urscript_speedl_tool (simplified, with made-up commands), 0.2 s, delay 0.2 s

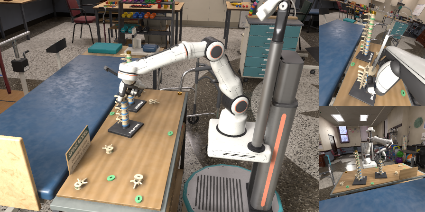R -190 701 1376, -33 93 18, 39 -4 92, 25, tips 24 34 155, 24 97 156, 9 64 89, -15 61 79, -31 60 72. Base. Camera 903, 0 48 88, 100 0 0

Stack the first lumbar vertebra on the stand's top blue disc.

speedl(in_tool([0.001, 0.001, -0.004, 0.00, 0.00, 0.00]), a=5)
rq_move(200)
set_thumb([0.000, 0.000, 0.000])
set_index([-0.003, 0.005, 0.000])
set_middle([0.000, -0.005, 0.018])
set_ring([0.001, -0.006, 0.016])
set_little([-0.001, -0.003, 0.006])
set_base([0.000, 0.000, 0.00])
